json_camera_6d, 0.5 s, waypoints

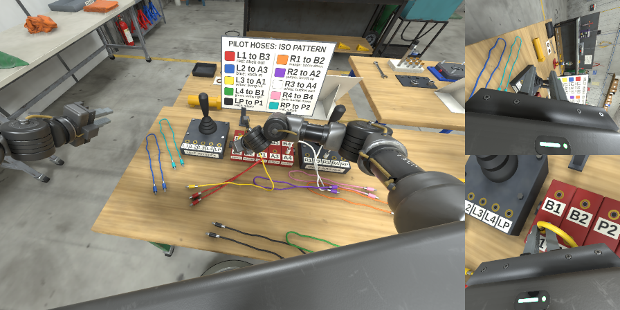R 27 -44 811, -27 4 96, 89 -37 27, 13. L -401 -124 579, 19 -44 88, 51 -72 -47, 27. Base. Head -10 53. Camera 692, 0 -60 -80
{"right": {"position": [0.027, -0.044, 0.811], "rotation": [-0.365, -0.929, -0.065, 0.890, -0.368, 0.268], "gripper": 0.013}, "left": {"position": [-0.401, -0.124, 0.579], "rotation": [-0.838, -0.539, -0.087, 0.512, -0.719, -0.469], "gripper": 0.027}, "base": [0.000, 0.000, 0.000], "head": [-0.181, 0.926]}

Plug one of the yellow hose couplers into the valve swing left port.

{"right": {"position": [0.027, -0.042, 0.812], "rotation": [-0.368, -0.928, -0.060, 0.889, -0.370, 0.269], "gripper": 0.000}, "left": {"position": [-0.401, -0.125, 0.580], "rotation": [-0.837, -0.540, -0.087, 0.512, -0.720, -0.468], "gripper": 0.027}, "base": [0.000, 0.000, 0.000], "head": [-0.181, 0.926]}
